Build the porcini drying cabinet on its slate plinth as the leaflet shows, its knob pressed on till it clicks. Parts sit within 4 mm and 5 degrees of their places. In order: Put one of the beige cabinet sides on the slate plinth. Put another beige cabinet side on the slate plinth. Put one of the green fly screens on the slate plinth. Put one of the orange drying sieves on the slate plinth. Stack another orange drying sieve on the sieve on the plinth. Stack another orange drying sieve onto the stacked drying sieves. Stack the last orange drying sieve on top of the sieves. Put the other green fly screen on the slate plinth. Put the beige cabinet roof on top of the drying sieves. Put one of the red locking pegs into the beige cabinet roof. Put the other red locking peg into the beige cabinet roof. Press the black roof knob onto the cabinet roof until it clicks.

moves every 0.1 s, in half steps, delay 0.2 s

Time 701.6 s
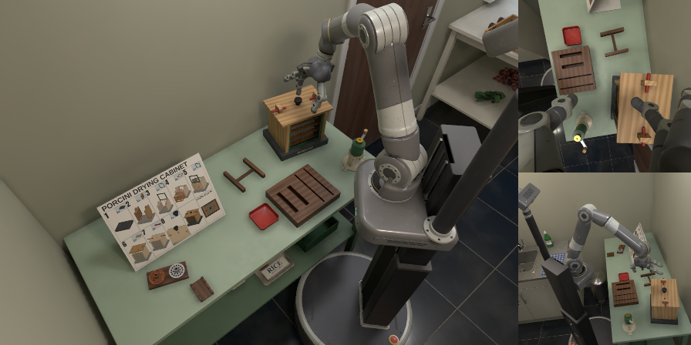C551 R545747543473596487456500590094t500440676i530625657m500558678r470625657e576631468

hold
hold
hold
hold
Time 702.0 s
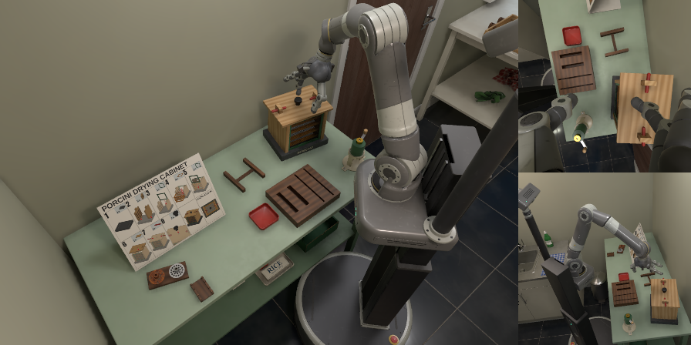C551 R545747543473595487456500590094t500440676i530625657m500558678r470625657e576631468

hold
hold
hold
hold
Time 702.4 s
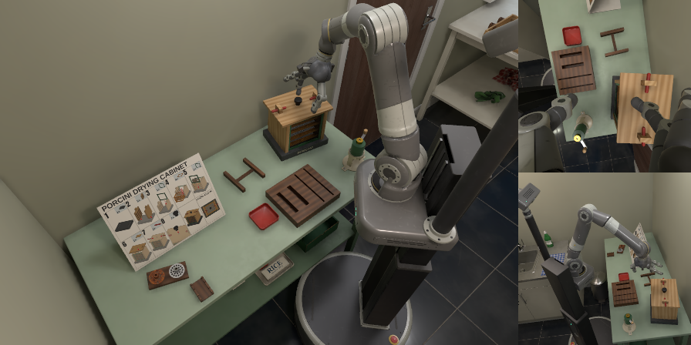C551 R545747543473595487456500590094t500440676i530625657m500558678r470625657e576631468

done
